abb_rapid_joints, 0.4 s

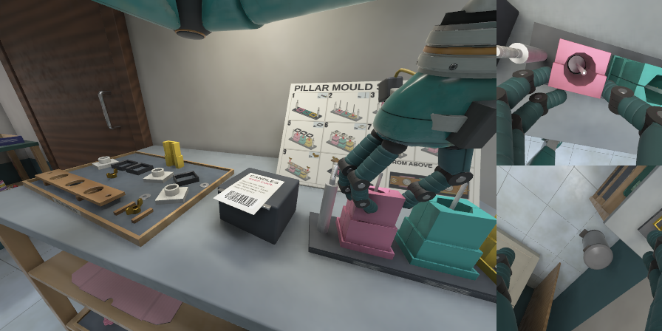R joints 98 99 -54 118 119 -107 -16, 331 -336 317, 0 0 -100, 42 91 0, 126, tips 0 -75 146, 12 74 147, -12 74 147. L joints 96 39 -77 111 -105 92 35, 436 43 102, 26 11 -96, 54 -84 5, 37, tips 0 28 146, 12 -33 147, -12 -20 145. Torso joints 473. Base. Head 40 22. Camera 179 60 222, 71 60 -37, 64 -76 0
T_ROB_R: MoveAbsJ [97.6,99.0,-53.9,118.1,119.5,-106.9,-16.3], vmax, fine, tool0;
T_ROB_R: g_MoveTo 126.1;
T_ROB_R: Set_thumb [0.0,-74.9,145.6];
T_ROB_R: Set_index [11.5,73.6,146.7];
T_ROB_R: Set_middle [-11.5,73.6,146.7];
T_ROB_L: MoveAbsJ [96.3,39.1,-77.3,110.5,-105.0,91.8,34.9], vmax, fine, tool0;
T_ROB_L: g_MoveTo 37.4;
T_ROB_L: Set_thumb [0.0,28.1,145.6];
T_ROB_L: Set_index [11.5,-32.7,147.2];
T_ROB_L: Set_middle [-11.5,-20.0,144.9];
Set_torso [472.6];
Set_base [0.0,0.0,0.0];
Set_head [40.1,21.9];

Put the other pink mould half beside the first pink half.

T_ROB_L: MoveAbsJ [95.7,38.8,-77.7,111.1,-105.8,91.6,35.7], vmax, fine, tool0;
T_ROB_L: g_MoveTo 22.0;
T_ROB_L: Set_thumb [0.0,17.6,142.5];
T_ROB_L: Set_index [11.5,-16.2,143.7];
T_ROB_L: Set_middle [-11.5,-20.1,144.9];
Set_base [0.1,-0.1,0.0];
